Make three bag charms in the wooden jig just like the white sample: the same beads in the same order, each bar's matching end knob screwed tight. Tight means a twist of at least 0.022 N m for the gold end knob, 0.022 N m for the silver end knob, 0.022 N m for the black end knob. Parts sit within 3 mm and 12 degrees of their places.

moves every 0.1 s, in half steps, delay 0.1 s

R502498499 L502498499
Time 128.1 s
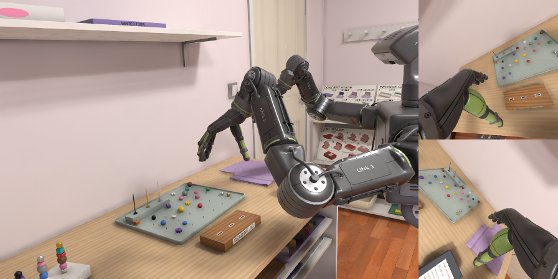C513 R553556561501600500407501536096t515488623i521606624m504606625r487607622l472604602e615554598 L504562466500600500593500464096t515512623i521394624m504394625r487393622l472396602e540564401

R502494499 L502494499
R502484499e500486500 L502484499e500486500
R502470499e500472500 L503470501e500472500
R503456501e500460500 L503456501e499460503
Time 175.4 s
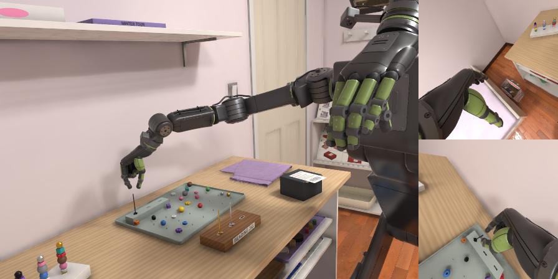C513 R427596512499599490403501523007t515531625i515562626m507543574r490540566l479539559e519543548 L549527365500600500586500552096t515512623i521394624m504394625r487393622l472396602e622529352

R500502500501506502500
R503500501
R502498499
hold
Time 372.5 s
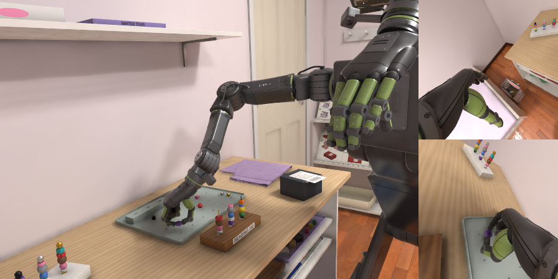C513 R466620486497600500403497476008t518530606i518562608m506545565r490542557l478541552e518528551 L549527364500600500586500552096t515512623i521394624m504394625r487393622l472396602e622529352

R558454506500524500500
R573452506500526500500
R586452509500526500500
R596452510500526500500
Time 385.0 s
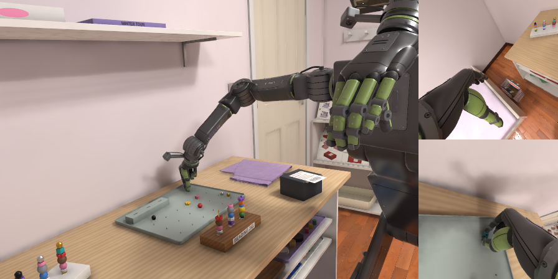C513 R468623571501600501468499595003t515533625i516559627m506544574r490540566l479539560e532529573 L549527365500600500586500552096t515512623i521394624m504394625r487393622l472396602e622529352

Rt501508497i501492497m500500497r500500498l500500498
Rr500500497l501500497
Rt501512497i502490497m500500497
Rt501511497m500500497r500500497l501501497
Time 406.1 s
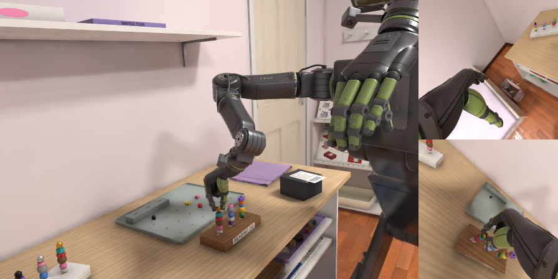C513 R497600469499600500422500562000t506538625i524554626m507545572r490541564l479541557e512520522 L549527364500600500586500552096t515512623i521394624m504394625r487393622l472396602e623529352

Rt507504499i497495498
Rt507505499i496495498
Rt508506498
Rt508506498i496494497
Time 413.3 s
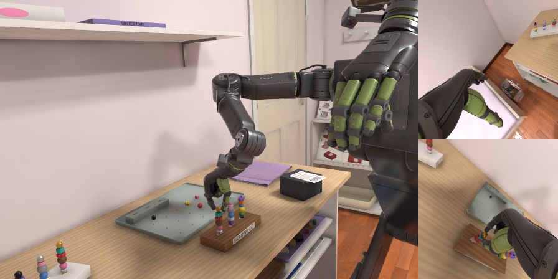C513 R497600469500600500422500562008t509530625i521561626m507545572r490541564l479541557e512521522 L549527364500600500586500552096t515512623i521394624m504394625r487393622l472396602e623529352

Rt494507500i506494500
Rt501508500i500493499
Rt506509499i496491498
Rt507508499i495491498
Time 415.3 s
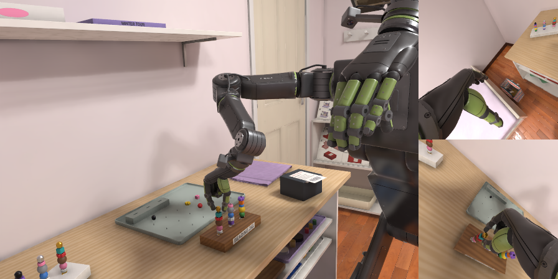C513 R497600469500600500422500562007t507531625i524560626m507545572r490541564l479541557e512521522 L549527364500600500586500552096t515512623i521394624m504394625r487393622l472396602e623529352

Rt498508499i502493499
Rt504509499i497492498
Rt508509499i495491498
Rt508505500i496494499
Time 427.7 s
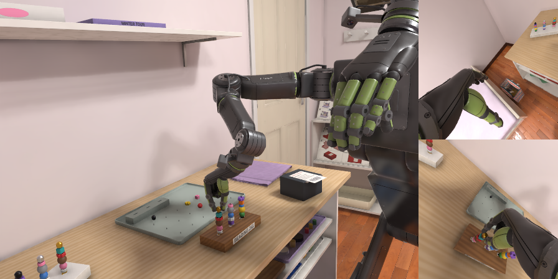C513 R497600469499600500422500562000t508537625i523555626m507545572r490541564l479541557e512521522 L549527364500600500586500552096t515512623i521394624m504394625r487393622l472396602e623529352

Rt508506498i496494497
Ri496494497
Rt508508498i497493498
Ri498493498
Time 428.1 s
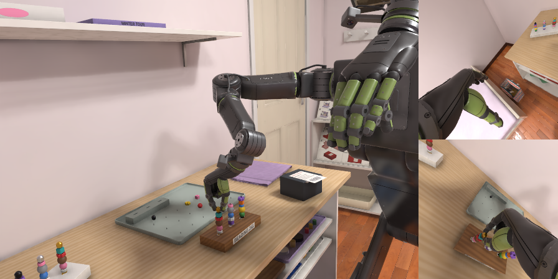C513 R497600469500600500422500562001t513535625i518557626m507545572r490541564l479541557e512521522 L549527364500600500586500552096t515512623i521394624m504394625r487393622l472396602e623529352

Rt503500499i498501500
Rt501497500i499503500
Rt501495500i499505500
Rt499496500i500504500
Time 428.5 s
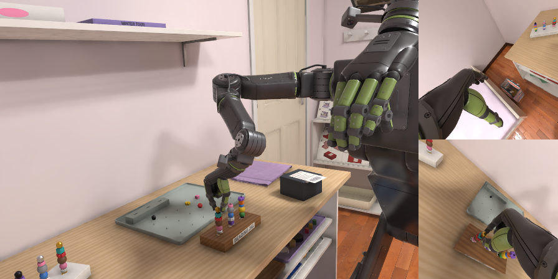C513 R497600469500600500422500562005t516532625i516560626m507545572r490541564l479541557e512521522 L549527364500600500586500552096t515512623i521394624m504394625r487393622l472396602e623529352

R501500502t494498500i505502500
Rt489502500i509498500
Rt488505500i511495500
Rt493507499i507494499
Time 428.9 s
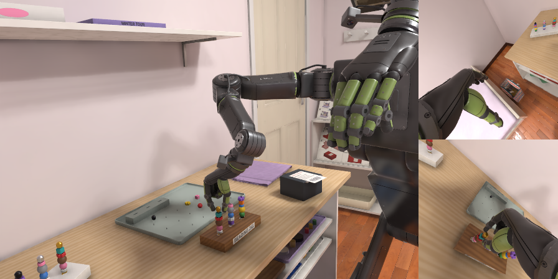C513 R497601469500600500422500562006t506531625i524560626m507545572r490541564l479541557e512521522 L549527364500600500586500552096t515512623i521394624m504394625r487393622l472396602e623529352

Rt499508499i501493499
Rt505509499i496491498
Rt507509499i495491498
Rt508505500i497494499
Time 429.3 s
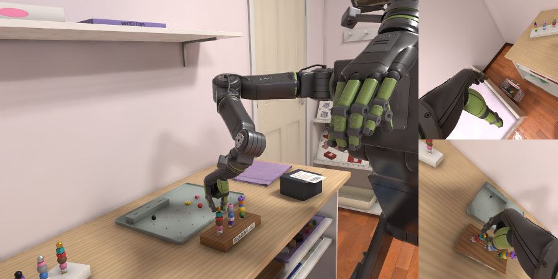C513 R497601469500600500422500562000t505539624i525554626m507545572r490541564l479541557e512521522 L549527364500600500586500552096t515512623i521394624m504394625r487393622l472396602e623529352

Ri497495498
Rt508504499i497495498
Rt508505498i496495497
Rt508505498i496494497
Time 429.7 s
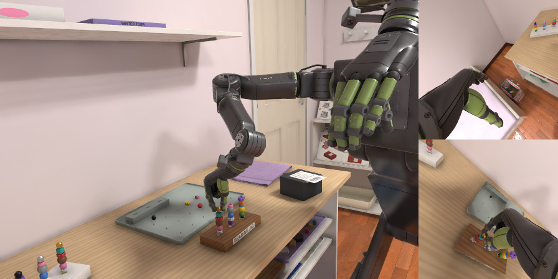C513 R497601469499600500422500562000t508536625i522556626m507545572r490541564l479541557e512521522 L549527364500600500586500552096t515512623i521394624m504394625r487393622l472396602e623529352

Rt508506498i496494497
Rt508507498i497493498
Ri498493498
Rt505508497
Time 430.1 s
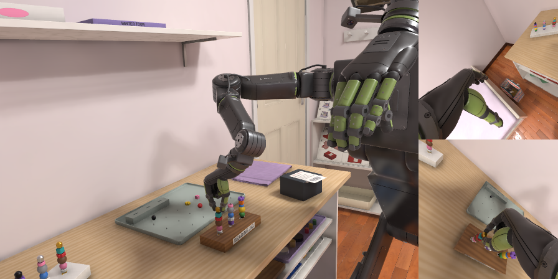C513 R497601469500600500422500562001t515535625i517557626m507545572r490541564l479541557e512521522 L549527364500600500586500552096t515512623i521394624m504394625r487393622l472396602e623529352

Rt501498500i499502500
Rt500495500i499505500
Ri499505500
Rt496497500i503503500
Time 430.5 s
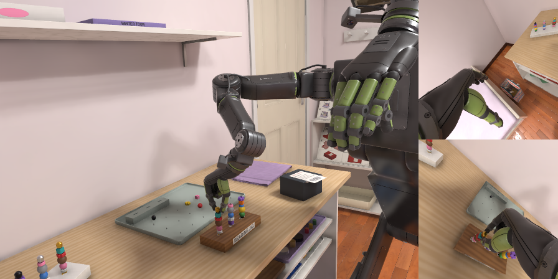C513 R497601469500600500422500562007t516531625i515561626m507545572r490541564l479541557e512521522 L549527364500600500586500552096t515512623i521394624m504394625r487393622l472396602e623529352

Rt491500500i508500500
Rt488504500i511496500
Rt490506500i509495500
Rt497507499i504494499
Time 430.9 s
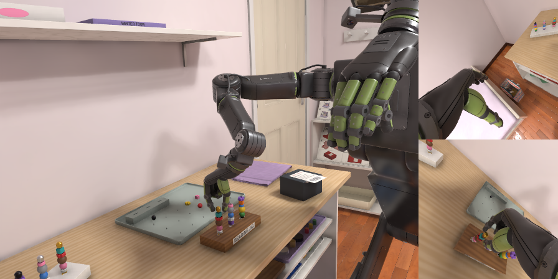C513 R497601469500600500422500562004t504533625i526559626m507545572r490541564l479541557e512521522 L549527364500600500586500552096t515512623i521394624m504394625r487393622l472396602e623529352

Rt504509499i498492498
Rt508509499i495490498
Rt508505500i496493499
hold
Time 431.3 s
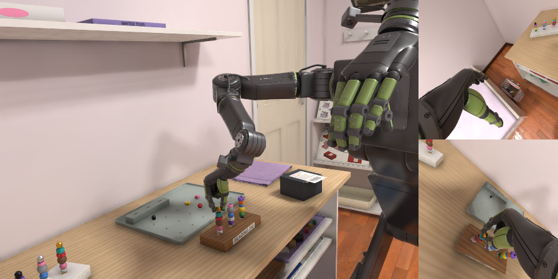C513 R497601469499600500422499562000t506538625i525554626m507545572r490541564l479541557e512521522 L549527364500600500586500552096t515512623i521394624m504394625r487393622l472396602e623529352

Rt507504499i497495498
Rt507505498i496495497
Rt508505498i495495497
Rt508506498i495495497
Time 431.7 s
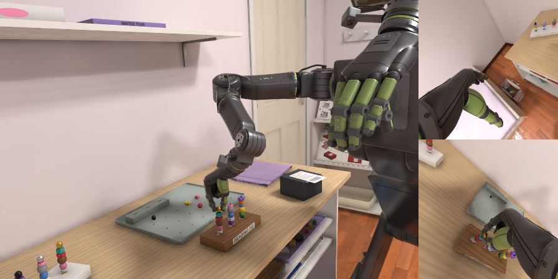C513 R497601469500600500422500562000t509535625i522556626m507545572r490541564l479541557e512521522 L549527364500600500586500552096t515512623i521394624m504394625r487393622l472396602e623529352

Rt508507498
Rt508508498i498493498
Rt507509497i499492498
Rt503500500i498501500
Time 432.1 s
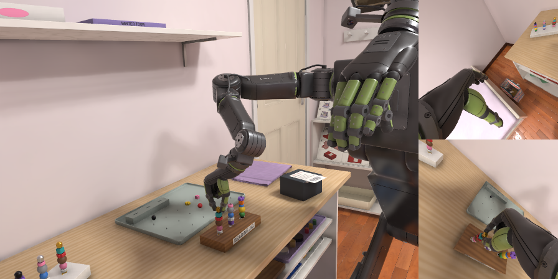C513 R497601469500600500422500562002t515534625i517558626m507545572r490541564l479541557e512521522 L549527364500600500586500552096t515512623i521394624m504394625r487393622l472396602e623529352

Rt501497500i499503500
Rt500495500i499505500
Rt498496499i501503499
Rt493499500i506501500
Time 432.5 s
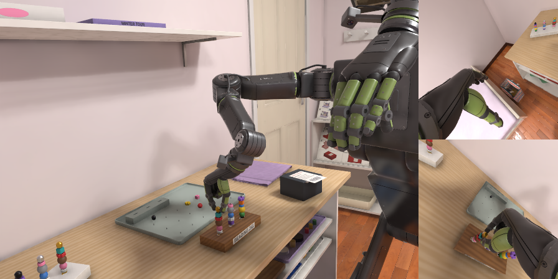C513 R497601469500600500422500562008t516530625i516562626m507545572r490541564l479541557e512521522 L549527364500600500586500552096t515512623i521394624m504394625r487393622l472396602e623529352

Rt489503500i510497500
Rt488506500i510495500
Rt494507499i506494499
Rt501508499i500493499
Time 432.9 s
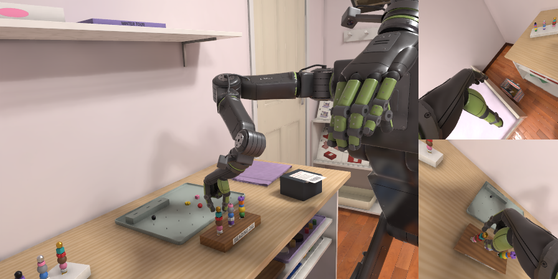C513 R497601469500600500422500562002t503534625i527557626m507545572r490541564l479541557e512521522 L549527364500600500586500552096t515512623i521394624m504394625r487393622l472396602e623529352

Rt506509499i496491498
Rt507508499i495491498
Rt507504500i496494499
Ri497495498
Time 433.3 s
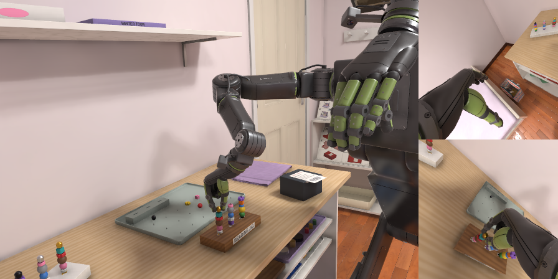C513 R497601469499600500422500562000t506538624i524554626m507545572r490541564l479541557e512521522 L549527364500600500586500552096t515512623i521394624m504394625r487393622l472396602e623529352

Rt508504499i497495497
Ri497494497
Rt508506498i496494497
Rt508507498i496494498
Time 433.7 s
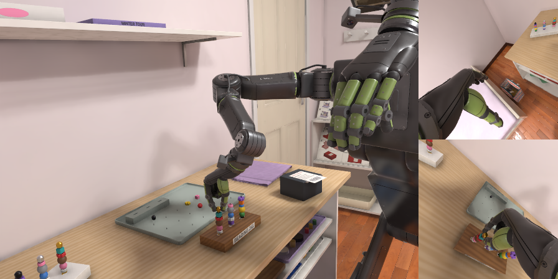C513 R497601469500600500422500562000t509535625i521556626m507545572r490541564l479541557e512521522 L549527364500600500586500552096t515512623i521394624m504394625r487393622l472396602e623529352

Rt508507497i496493497
Rt507508497
hold
Rt501498500i499502500
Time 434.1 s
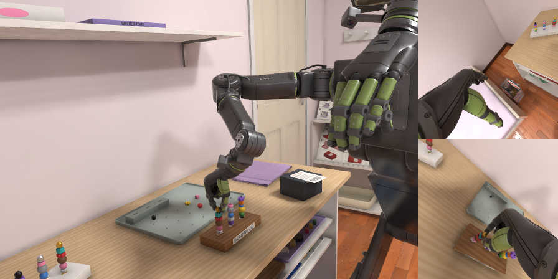C513 R497601469500600500422500562002t516534625i516557626m507545572r490541564l479541557e512521522 L549527364500600500586500552096t515512623i521394624m504394625r487393622l472396602e623529352

Rt500495500i499505500
Rt499496500i500505500
Rt495498500i504503500
Rt491501500i509499500
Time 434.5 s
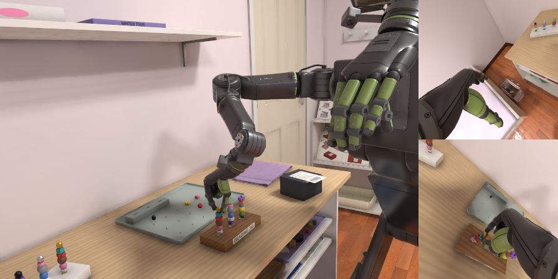C513 R497601469500600500422500562009t515530625i516562626m507545572r490541564l479541557e512521522 L549527364500600500586500552096t515512623i521394624m504394625r487393622l472396602e623529352

Rt488505500i511495500
Rt491507500i508494500
Rt498507500i502493500
Rt504508499i497492498
